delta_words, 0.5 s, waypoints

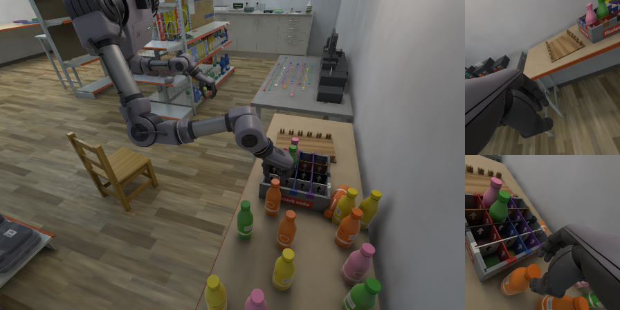R 136 525 547, 0 100 0, 98 0 20, 39, tips 15 20 124, 23 74 126, 5 74 125, -11 40 66, -27 38 60. L -149 531 1213, 5 99 -11, -100 5 3, 20, tips 15 -29 124, 22 -64 125, 5 -65 125, -11 -41 66, -27 -38 60. Base. Camera 1496, -1 62 78, 100 2 0

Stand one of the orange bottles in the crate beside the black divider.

R left 2 down 29 close 10t500505500i499492499m500495500r500500500l500500499 L right 0 open 1t500500500i500499500m500500500r500500500l500500500 B500500500
